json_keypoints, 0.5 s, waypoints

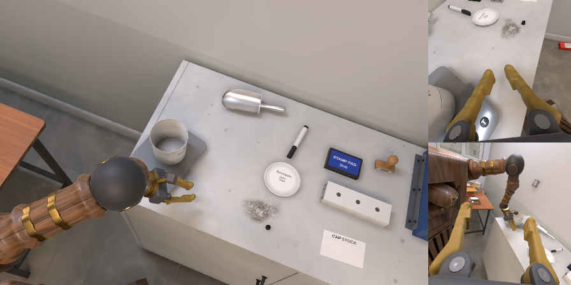R 407 -94 372, -32 95 -7, 95 32 2, 100. L 503 287 68, 76 -27 -59, -24 -96 13, 21. Camera 363 -16 1064, 24 38 -89, 91 -40 8
{"right": {"points": [445.3, -207.7, 380.3, 350.3, -113.5, 370.7, 463.9, -75.0, 373.6]}, "left": {"points": [411.4, 318.8, 138.5, 498.0, 267.2, 70.2, 507.7, 306.6, 65.0]}}

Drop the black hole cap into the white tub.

{"right": {"points": [445.1, -208.0, 380.3, 350.2, -113.7, 370.6, 463.9, -75.3, 373.6]}, "left": {"points": [537.3, 240.0, 130.1, 600.7, 159.2, 61.9, 632.6, 206.1, 59.6]}}
